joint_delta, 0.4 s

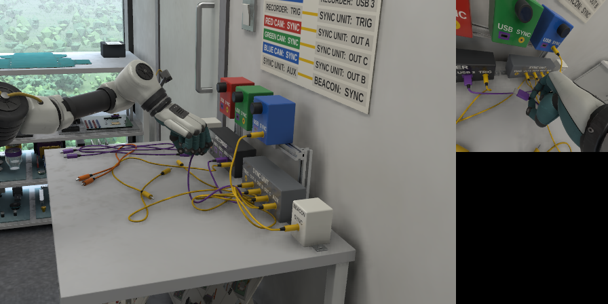R joints 1 50 95 9 -75 85, 432 -592 88, 20 -5 -98, 28 -95 10, 0, tips 17 37 106, 19 52 108, 7 45 63, -10 43 56, -22 42 51. Torso joints 359. Base. Camera -461 -1366 494, 76 57 -31, 61 -79 3

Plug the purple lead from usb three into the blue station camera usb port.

R683439382392284633500t502514492i502487491m500500500r500500500l501499501
